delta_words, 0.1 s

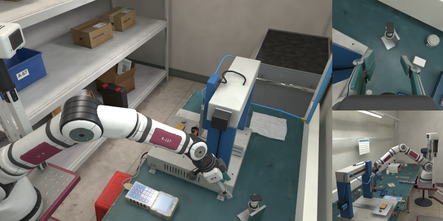R 217 797 576, 54 84 1, 4 -1 -100, 60. Camera 1753, 0 61 79, 100 0 0

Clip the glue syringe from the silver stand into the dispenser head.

R right 50 down 14 near 13 ccw 3 tipright 4
